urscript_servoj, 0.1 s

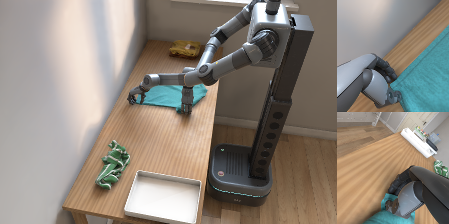R joints 44 15 -78 85 58 -43 -19, 411 167 17, 0 0 -100, -3 100 0, 18, tips 17 31 122, 25 64 124, 6 67 124, -14 65 121. L joints 51 19 -63 39 41 -32 33, 731 139 16, -1 1 -100, -98 18 1, 29, tips 17 -25 123, 26 -69 124, 6 -72 124, -15 -69 121. Torso joints 815. Base. Camera 292 1527 1208, 13 -74 -66, -98 -18 1
servoj([0.7687, 0.2634, -1.3625, 1.4749, 1.0069, -0.7497, -0.3328]) # right
rq_move(208) # right
set_thumb([0.017, 0.031, 0.122]) # right
set_index([0.025, 0.064, 0.124]) # right
set_middle([0.006, 0.067, 0.124]) # right
set_ring([-0.014, 0.065, 0.121]) # right
servoj([0.8939, 0.3229, -1.0994, 0.6835, 0.7164, -0.5628, 0.5801]) # left
rq_move(178) # left
set_thumb([0.017, -0.025, 0.123]) # left
set_index([0.026, -0.069, 0.124]) # left
set_middle([0.006, -0.072, 0.124]) # left
set_ring([-0.015, -0.069, 0.121]) # left
set_torso([0.815])
set_base([0.000, 0.000, 0.0000])

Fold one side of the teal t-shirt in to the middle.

servoj([0.7670, 0.2632, -1.3623, 1.4736, 1.0086, -0.7456, -0.3359]) # right
rq_move(255) # right
set_thumb([0.018, 0.045, 0.118]) # right
set_index([0.024, 0.056, 0.122]) # right
set_middle([0.006, 0.062, 0.123]) # right
set_ring([-0.014, 0.062, 0.121]) # right
servoj([0.8946, 0.3154, -1.1018, 0.6694, 0.7152, -0.5534, 0.5803]) # left
rq_move(249) # left
set_thumb([0.019, -0.046, 0.118]) # left
set_index([0.025, -0.058, 0.122]) # left
set_middle([0.006, -0.065, 0.123]) # left
set_ring([-0.015, -0.067, 0.121]) # left
set_base([0.000, 0.000, -0.0005])
